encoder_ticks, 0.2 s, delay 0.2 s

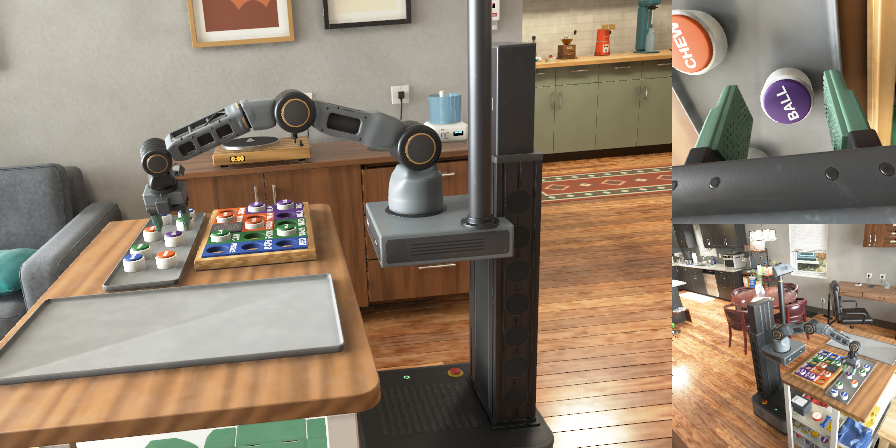R joints -7 63 47 -18 74 -76, 677 14 859, -2 -31 -95, -100 3 1, 58. Torso joints 440. Base. Camera 337 1562 1291, -4 -96 -29, -100 6 -7
1972,2762,2579,1839,2895,1182,58,440,0,0,2048

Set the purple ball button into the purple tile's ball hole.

1972,2778,2586,1834,2871,1192,38,440,0,0,2048
